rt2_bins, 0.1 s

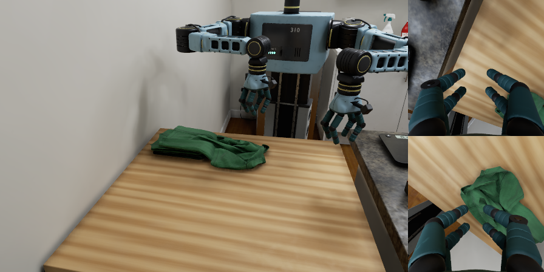R 399 -28 1023, 0 0 -100, 85 -53 0, 24, tips 19 -21 131, 19 20 131, -19 20 130, -19 -20 130. L 496 267 1016, -1 1 -100, 64 -77 -1, 36, tips 18 26 132, 19 -26 131, -19 -26 131, -19 26 131. Base. Camera 1440 271 1425, -81 -39 -43, -43 90 -2

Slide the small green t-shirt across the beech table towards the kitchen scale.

0 125 128 126 128 128 131 196 128 128 128 128 128 128 128 128 128 128 128 128 130 116 126 128 129 114 174 128 128 128 128 128 128 128 128 128 128 128 128 128 128 128
